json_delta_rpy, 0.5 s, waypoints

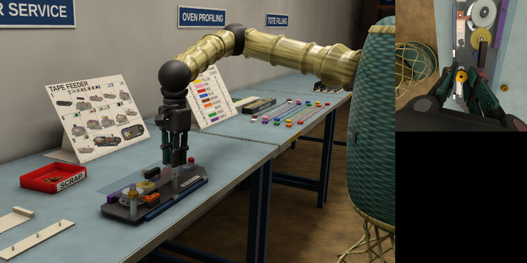R 643 -115 119, 0 -1 -100, 73 -68 0, 22. Base. Camera 549 985 488, 3 -97 -25, -100 -3 2

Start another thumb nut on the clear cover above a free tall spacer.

{"arm": {"position": {"x": -0.8, "y": 0.4, "z": -7.3}, "rotation": {"roll": 0.0, "pitch": 0.0, "yaw": 2.5}, "grip": 0.11}}
